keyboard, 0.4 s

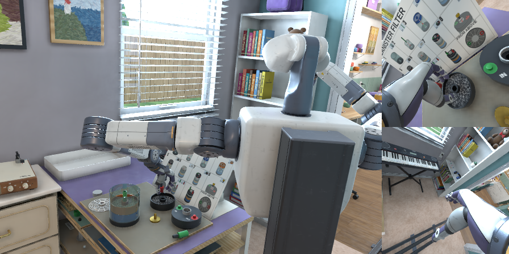R 495 220 1347, 0 100 0, 4 0 100, 96, tips 15 -12 123, 21 106 124, 4 106 125, -13 107 122, -28 104 102. L -80 623 1227, -10 99 10, -70 0 -72, 41, tips 15 -19 124, 24 -75 125, 6 -74 125, -10 -40 66, -22 -39 59. Camera 710, 2 26 97, 100 -7 0

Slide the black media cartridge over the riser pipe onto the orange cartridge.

L> f22 s1 x2 thumb 0 -3 0 index 0 3 0 middle 0 2 0
